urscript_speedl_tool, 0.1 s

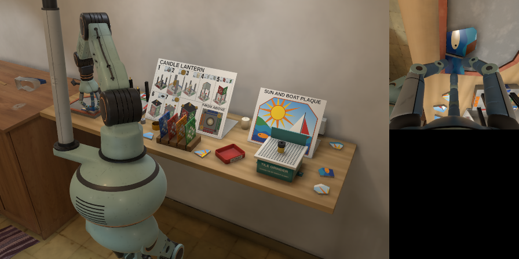R -526 800 1606, 0 100 0, 79 0 61, 31, tips 0 -22 147, 22 12 148, -20 11 147. Base. Camera 848, -1 51 86, 100 2 0

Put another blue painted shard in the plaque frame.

speedl(in_tool([0.009, 0.006, 0.013, 0.00, 0.00, 0.00]), a=5)
rq_move(225)
set_thumb([0.000, 0.000, 0.000])
set_index([0.000, 0.000, 0.000])
set_middle([0.000, 0.000, 0.000])
set_base([0.000, 0.000, 0.00])
